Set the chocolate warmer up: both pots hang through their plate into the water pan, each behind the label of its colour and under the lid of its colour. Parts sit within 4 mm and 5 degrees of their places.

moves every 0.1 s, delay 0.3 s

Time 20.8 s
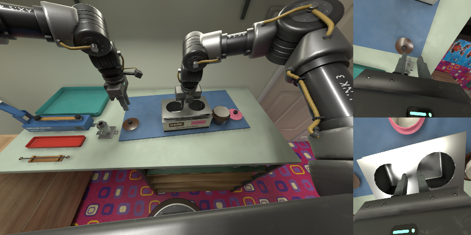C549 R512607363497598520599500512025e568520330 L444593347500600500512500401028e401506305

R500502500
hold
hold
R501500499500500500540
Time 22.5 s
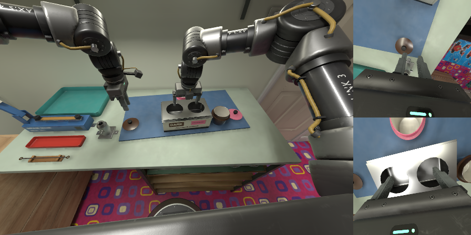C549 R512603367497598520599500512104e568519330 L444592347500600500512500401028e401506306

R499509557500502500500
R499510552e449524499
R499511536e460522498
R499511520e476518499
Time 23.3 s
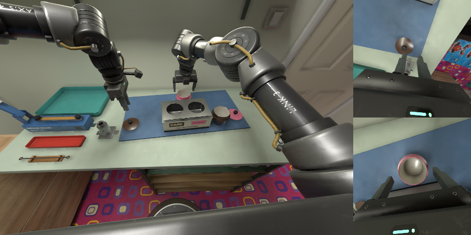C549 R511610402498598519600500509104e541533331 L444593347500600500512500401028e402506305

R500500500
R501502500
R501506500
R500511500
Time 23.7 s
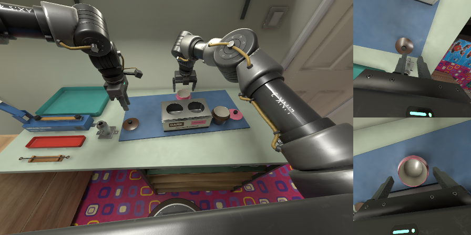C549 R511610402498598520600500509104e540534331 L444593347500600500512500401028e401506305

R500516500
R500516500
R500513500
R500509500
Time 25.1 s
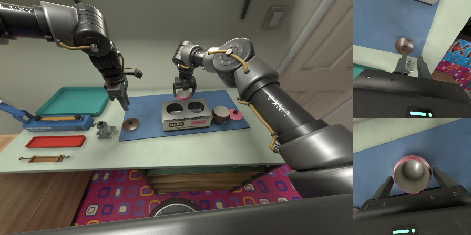C549 R511618402498598520600500509104e541539333 L444593347500600500512500401028e401506305

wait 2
R500498500
R500494500
R500488500
R500477499
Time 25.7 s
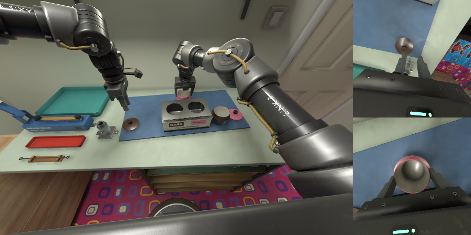C549 R511618402498598520600500509085e541539333 L444593347500600500512500401028e401506305

R500465499
R501454498
R502449494
R506451485
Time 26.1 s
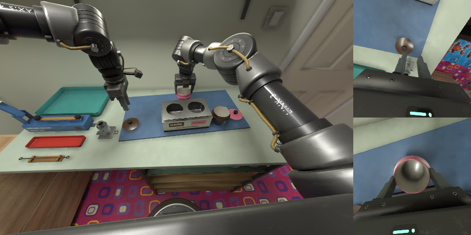C549 R511612402498598520600500509085e541536332 L444593347500600500512500401028e401506305

R511458473
R516468461500501500500
R520477452
R521486447500500500500e558470488
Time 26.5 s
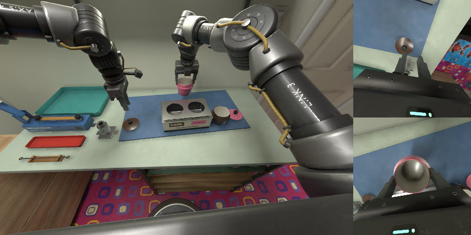C549 R513593398498598520600500509085e543523329 L444593347500600500512500401028e402506305

R521493446e551476487
R519502449e543486489
R516509457e535496494
R511515472e521503498
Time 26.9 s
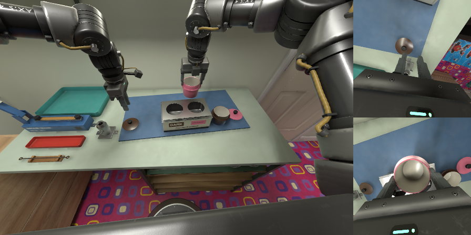C549 R520585380498598522600500508085e564509326 L444592347500600500512500401028e401506305

R505515486
R501511495
hold
hold
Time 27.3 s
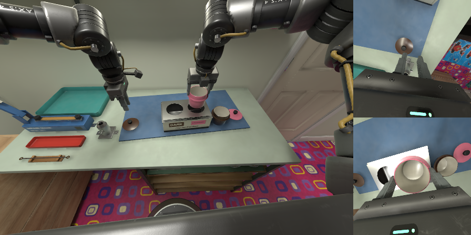C549 R526588365498598521600500508085e579505323 L444592347500600500512500401028e401505306

hold
hold
R500502500
R500504501
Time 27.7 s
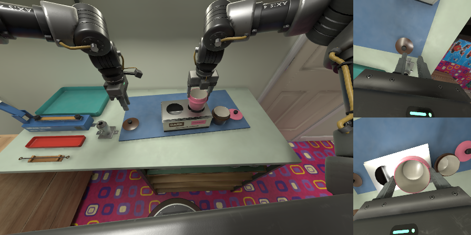C549 R526590364498598521600500508085e580507323 L444592347500600500512500401028e402505305

R500509500
R500514500
R500521499
R500525500
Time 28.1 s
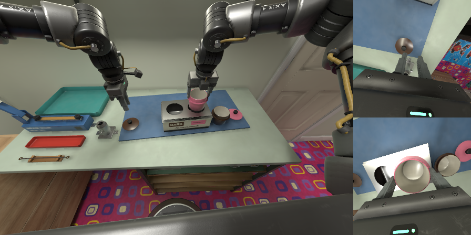C549 R526591365498598521600500508085e580507323 L444592347500600500512500401028e401505305

R500524500
R500520500
R500514499
R500510499
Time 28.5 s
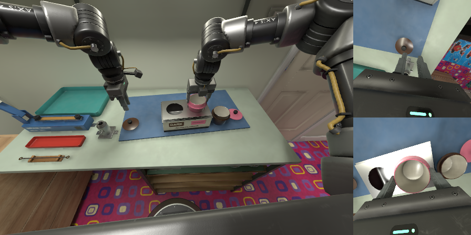C549 R526600365498598521600500508085e580512326 L444592347500600500512500401028e401505305

R500506499
R500504500
hold
R500500500
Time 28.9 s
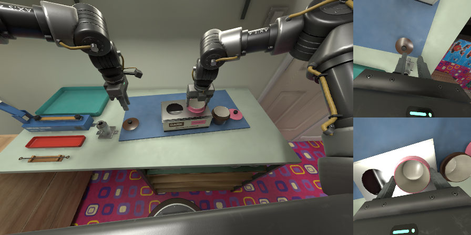C549 R526606365498598521600500508085e580516328 L444592347500600500512500401028e401505305

hold
hold
R500500500500500500519
hold
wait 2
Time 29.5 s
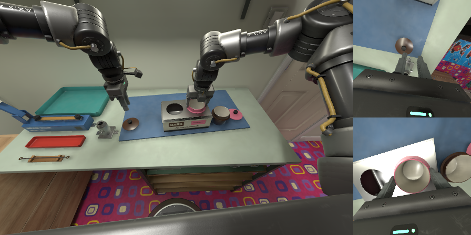C549 R526607365498598521600500508085e580517328 L444592347500600500512500401028e401505305

hold
hold
R500497499
R501492499
R503484499499498500500
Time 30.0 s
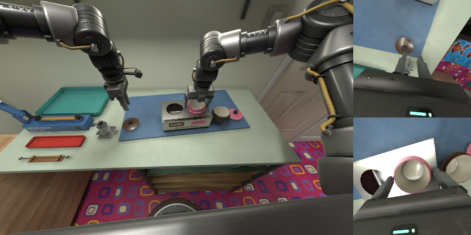C549 R526607365498598521600500508104e580517328 L444592347500600500512500401028e401505305

R506475499499496500500
R512471499498492500500
R519474498497488499500e517482488
R523483498496485499500e519487489
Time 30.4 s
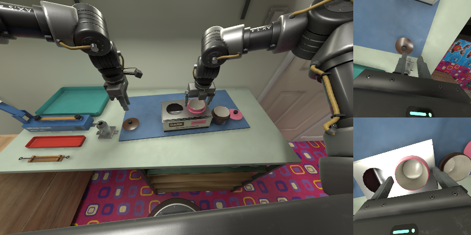C549 R526603364498598520599500510104e580515327 L444592347500600500512500401028e401505305

R526491498496483499500e520492490
R528497498495482499500
R529500498495482498500
R529504498495482497500
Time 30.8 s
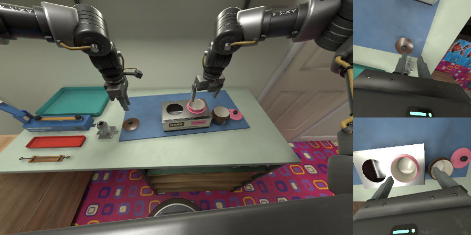C549 R534594364496599516596500527104e587509323 L444593347500600500512500401028e401506306

R530507498496481497500
R530510498496481497500
R531514497496481497500
R528521498496482497500
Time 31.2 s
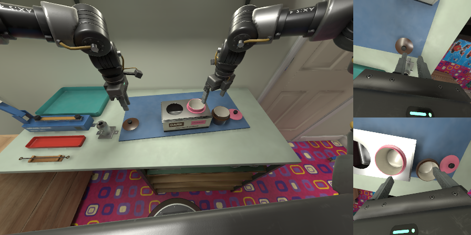C549 R545594363496600508586500551104e594509320 L444593347500600500512500401028e401506305

R525529498497485497500
R518531499498489497500
R509525500499494498500e505518506
R503515500e504515505
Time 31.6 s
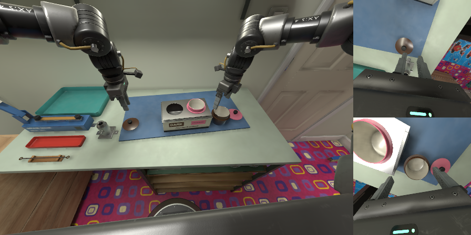C549 R557601362498600501570500571104e600511319 L444592347500600500512500401028e401506306

Re503509503
hold
hold
hold
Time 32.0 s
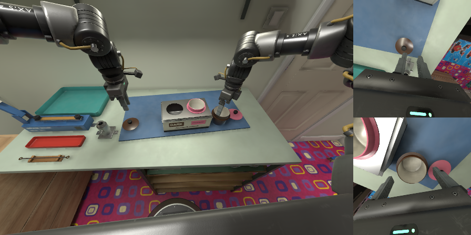C549 R561610362500600500564500577104e602518321 L444592347500600500512500401028e401506305

R500504500
R500509500
R500514500
R500516500
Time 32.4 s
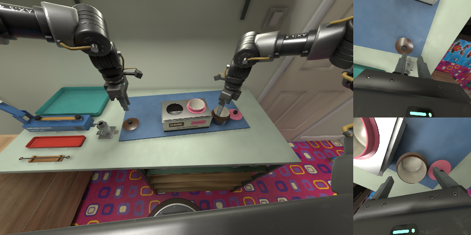C549 R561610362500600500565500576104e602519321 L444593347500600500512500401028e401506306

R500515500
R499512499
R499507500
R500504500
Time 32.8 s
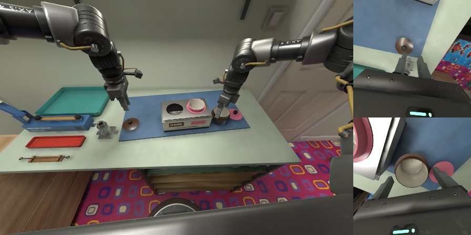C549 R561616362501600500565500576104e602522323 L444593347500600500512500401028e401506305

hold
hold
hold
R500500499500500500470 L500500500500500500520
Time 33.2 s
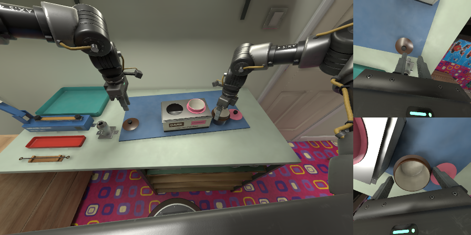C549 R561619362500600500565500576104e602524324 L444593347500600500512500401028e401506305

hold
hold
hold
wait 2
R500497500 L499501500
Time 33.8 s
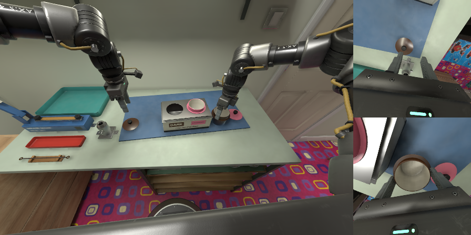C549 R561619362500600500565500576085e602524323 L444593347500600500512500401048e401506306

R500491500 L498502501
R500481500 L496506503
R499469500 L494510504500501500500
R498456500 L492515505
R496446500e495467487 L490519507
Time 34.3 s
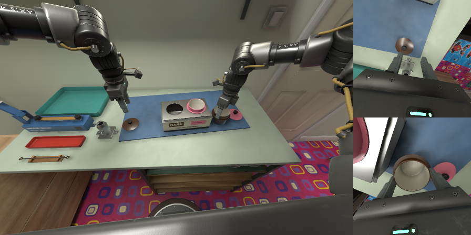C549 R561617362500600500565500576085e602523323 L444593348500600500512500401048e401506305

R489445499e488466488 L488525509501501500500
R479451499e481470492 L487530509
R467459499e471472495 L487533509500501500500
R457467500e461472497 L489534508500501500500
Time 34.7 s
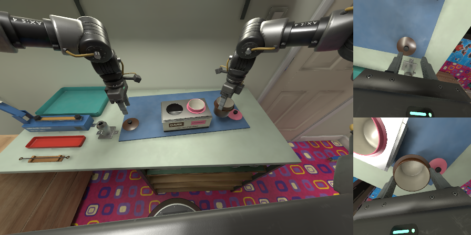C549 R560599362500600500565500576085e602514319 L441600350500600500511500401048e400510307

R449476499e456479501 L492532506
R443483498e455489505 L495526504
R440490498e453496507 L497519502
R440497498500500501500e451500507 L499513501
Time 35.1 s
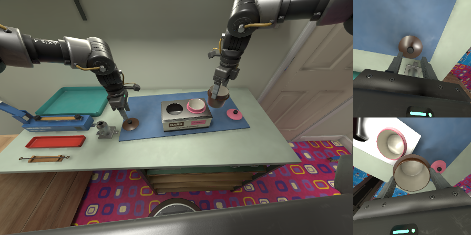C549 R546583362500600500565500576085e590502317 L436613354500600500509500400048e399518311

R440501499 L500507500
R439504498
R443510498
R451519498 L500499500500501500500
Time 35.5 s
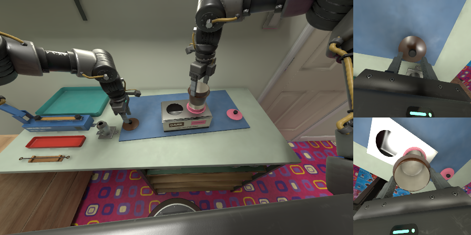C549 R522580361500600500565500576085e571499319 L435621355500600500509500400048e398523313

R465523499 L500500500
R482522500
R495515500
hold
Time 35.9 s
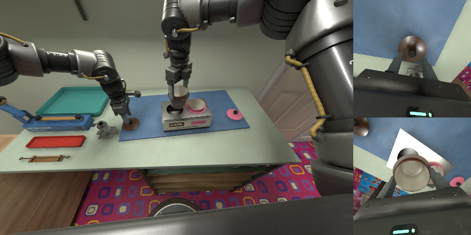C549 R501585361500600500565500576085e552504322 L435621355500600500508500400048e399524313

hold
R500499500
hold
R500500500
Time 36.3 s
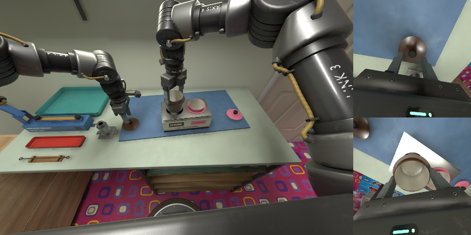C549 R497591360500600500565500576085e547508323 L435621355500600500508500400048e398524313

R501501499 L500503500
R501504499 L501508499
R501509499 L500514499
R500514500 L500516500
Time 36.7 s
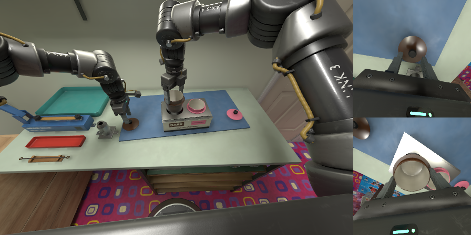C549 R498591361500600500565500576085e548508324 L435621355500600500508500400048e398524313

R500521500 L500515500
R500526500 L500512500
R501525500 L500507499
R501520500 L500504499
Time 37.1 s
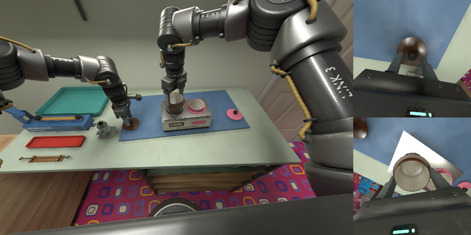C549 R498595361500600500565500576085e548510325 L435627355500600500508500400048e398527314

R500514500
R499510499
R500506499 L500500500
R500503499
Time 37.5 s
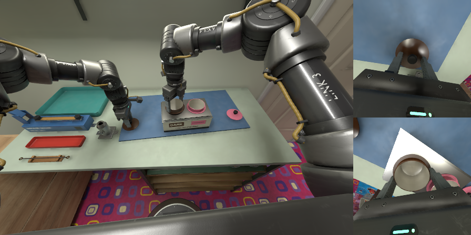C549 R498605361500600500565500576085e548516328 L435629354500600500508500400048e398529315

hold
hold
R500501500500500500520 L500500500500500500460
L500500500500500500460
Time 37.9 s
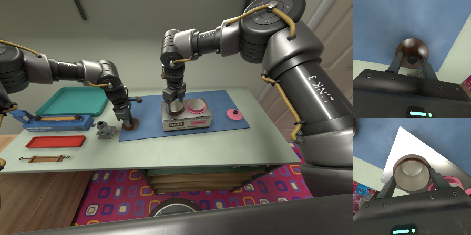C549 R498607360500600500565500576085e549518329 L435630355500600500508500400048e398530315

L500500500500500500460
L500500500500500500468
hold
hold
R500498499 L500499500
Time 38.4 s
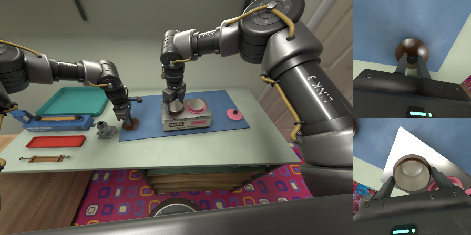C549 R498607361500600500565500576101e548518329 L435630355500600500508500400023e398530315

R501494499 L500496500
R502488500 L501491500
R506477501 L502484499
R514469502 L505477499
R529468503 L510469500
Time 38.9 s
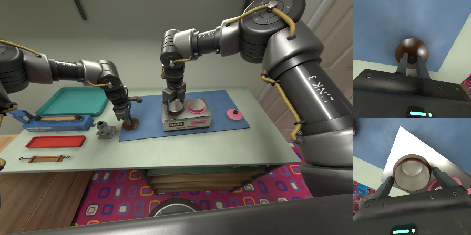C549 R498607360500600500565500576105e549518328 L435629355500600500508500400022e398529315

R544474505 L516464502
R555486508 L524462503
R559498509e545493496 L531464503
R560507508 L537468504
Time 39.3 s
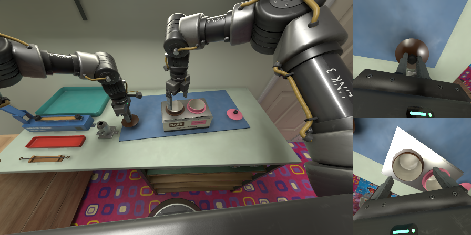C549 R504596361500600500565500576105e554511326 L437621355500600500508500400022e400524313

R558511508 L540473504
R558513508 L542477504e538486504
R559515508 L545480504e541487503
R559515508 L546483505
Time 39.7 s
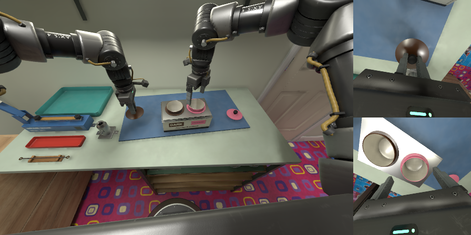C549 R526594364500600500565500576105e572507324 L448606356500600500508500400022e408515313

R559515508 L547485505
R558514508 L547487505
R558515508e535517494 L547488504
R557518508 L547489504
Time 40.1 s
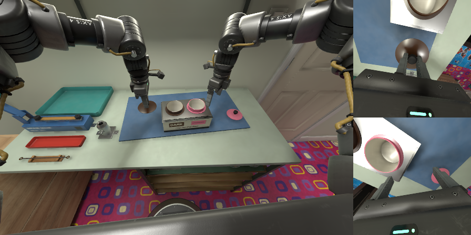C549 R550599368499600500565500576105e590511323 L466598358500600500508500400022e424511314

R554522507 L545491504
R546529506e524526498 L538498504
R534534504e518529501 L529505503
R519531503e511525502 L516510502
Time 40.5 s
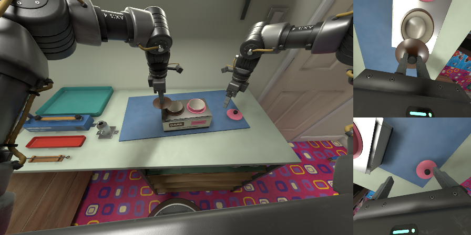C549 R573606371499600500565501576105e604517320 L485593359500600500508500400022e442510314

R507522502e505518503 L507510501
R500510500e503511502 L500506500
R499503499e501504501
hold
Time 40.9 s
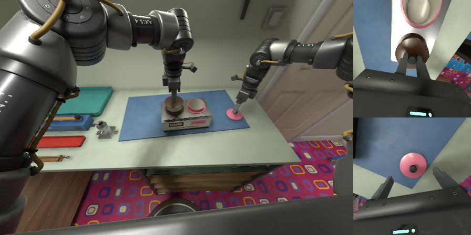C549 R587618373499600500565501576105e611527319 L497594361500600500508500400022e455513314

hold
hold
R500504500500500500460 L499501500
R500508499500500500460 L499503500500499500500
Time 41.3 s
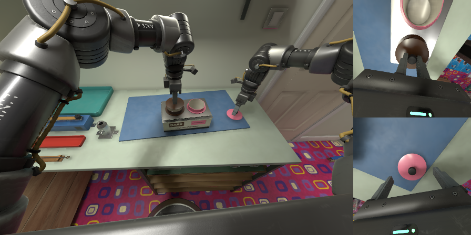C549 R588621373500600500565500576105e612530320 L498596361500600500508500400022e456515314

R500513499500500500460 L500506499
R499516500500500500460 L500508499
R500516500500500500472 L500509500
R500512500e501511502 L500507501
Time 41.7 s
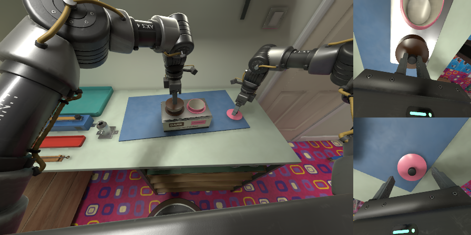C549 R588623373500600500565500576091e612531320 L497596361500600500509500400022e455515314

R500507500e502510501 L500504500
Re501507501 L500502499
R500501500
hold
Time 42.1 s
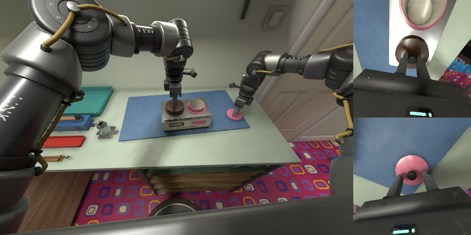C549 R588628373500600500565500576048e612534321 L498600361500600500509500400022e455517315

hold
hold
R499499500500500500460 L500500500500500500525
R499499500500500500460
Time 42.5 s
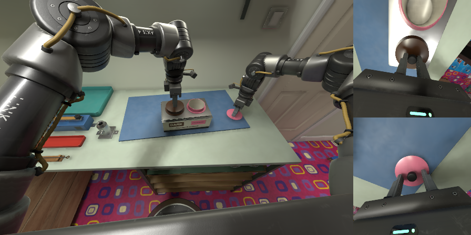C549 R588630373500600500565500576048e612536321 L498600361500600500509500400022e455517315

R500500500500500500460
R500500500500500500469
hold
hold
R500497499 L499498500
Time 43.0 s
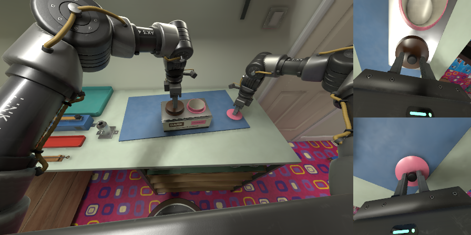C549 R588629373500600500565500576023e612536321 L498600361500600500509500400047e455517315

R499492499 L499495499
R497483499 L499488498
R494472499 L498480496
R486461498 L495474490
R477456496 L490471482
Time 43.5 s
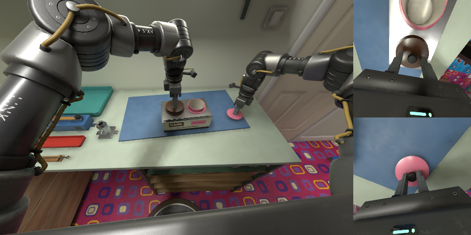C549 R588627372500600500565500576023e613535321 L497599360500600500509500400047e455517315

R466456495e482470501 L485473473e472471490
R457460493e475468502 L479479466e464470488
R451466492e471472504 L477488460
R447472492e467473504 L476494457
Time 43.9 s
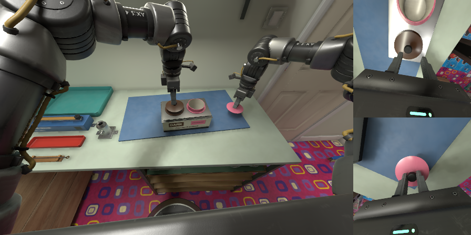C549 R581612372500600500565500576023e611528320 L495589356500600500509500400047e451510313

R445478492e464477505 L478499459
R443481492 L480501463
R442484492 L484502471
R442484492e458486505 L489502480
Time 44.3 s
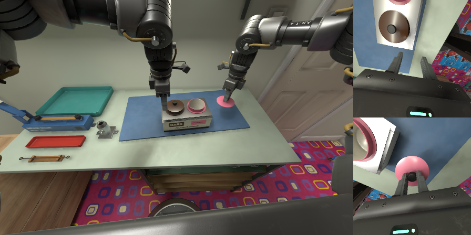C549 R562599369500600500565500576023e600516321 L486584340500600501509501400047e435500309

R446489492e458486503 L495501489
R452495493e462491503
R465503495 L500500499
R480510498
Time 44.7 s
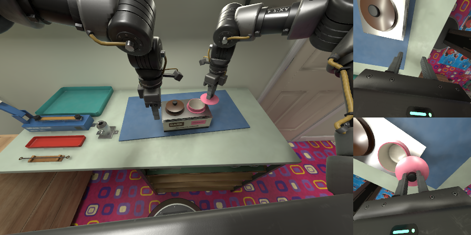C549 R538593366500600500565500576023e584510324 L481585330500600501509501400047e425499307

R493511499
R498507499
hold
hold
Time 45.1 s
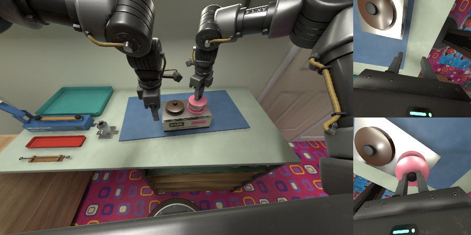C549 R526595364500600500565500576023e573509325 L480585329500600500509500400047e424499307

R500499500 L499500499
hold
R500501501
R500502501
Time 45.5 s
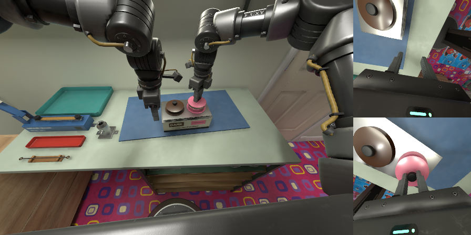C549 R526596364500600500565500576023e573510326 L480585329500600500509500400047e424499307

R500506500
R500508500
R500509500
R500507500
